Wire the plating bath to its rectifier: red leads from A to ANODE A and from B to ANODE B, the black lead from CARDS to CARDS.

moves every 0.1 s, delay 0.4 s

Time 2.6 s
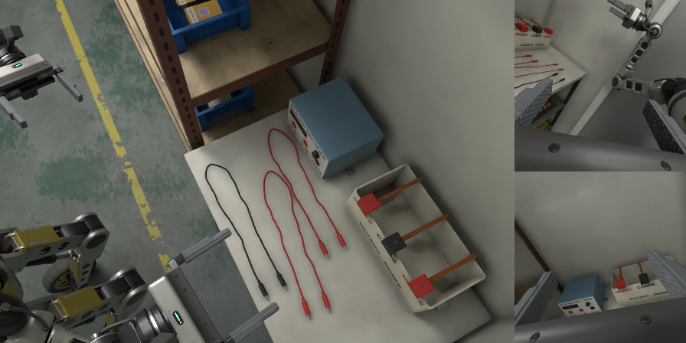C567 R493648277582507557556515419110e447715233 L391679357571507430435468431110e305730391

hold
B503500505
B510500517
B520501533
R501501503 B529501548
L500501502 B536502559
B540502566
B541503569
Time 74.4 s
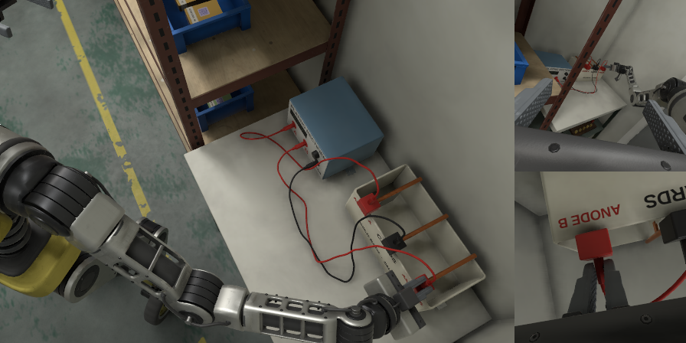C567 R579717281578547542453499588011e466703272 L381659399593507464468468411110e289710396

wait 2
R494496497
R487492493
R478485489
R472479485
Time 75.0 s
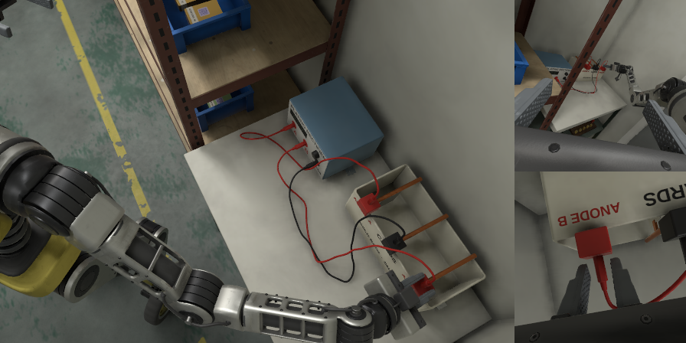C567 R579717281578547542453499588026e466703272 L381659399593507464468468411110e288710396

R468476483
R468475483
R472478486
R477482489
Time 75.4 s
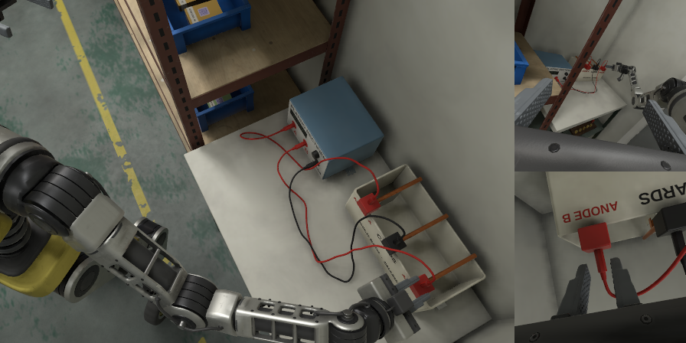C567 R574713278578547542453499588026e462705269 L381659399593507464468468411110e288710396

R484488492
R490493495
R495497497
R499499499
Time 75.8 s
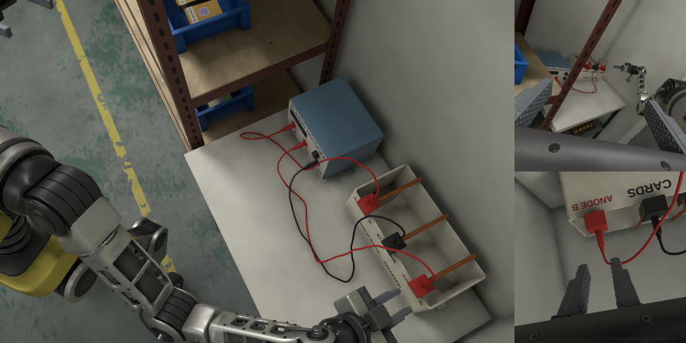C567 R561702271578547541453500588026e454707263 L381659399593507464468468411110e289710396

hold
hold
hold
hold
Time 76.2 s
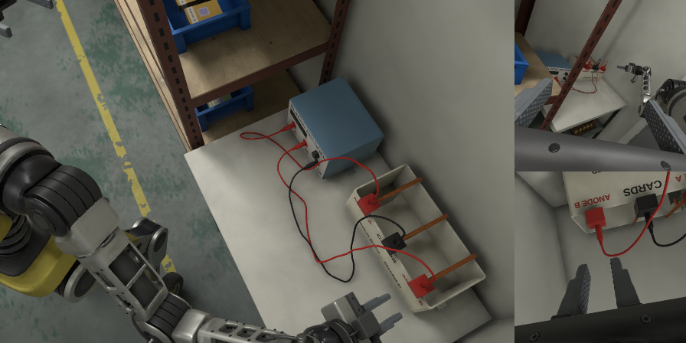C567 R555699269578547542453499588026e451708261 L381659399593507464468468411110e289710396

hold
hold
hold
hold
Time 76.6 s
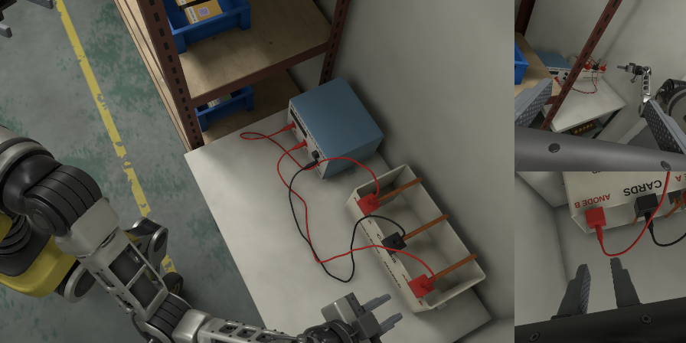C567 R556699269578547542453499588026e451707261 L381659399593507464468468411110e289710396

hold
hold
hold
hold
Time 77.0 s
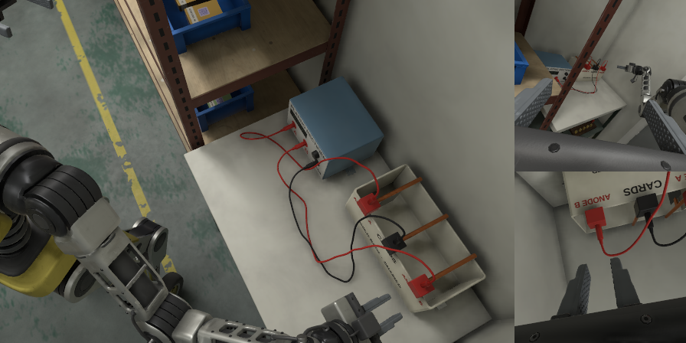C567 R556699269578547542453499588026e451707261 L381659399593507464468468411110e288710396

done
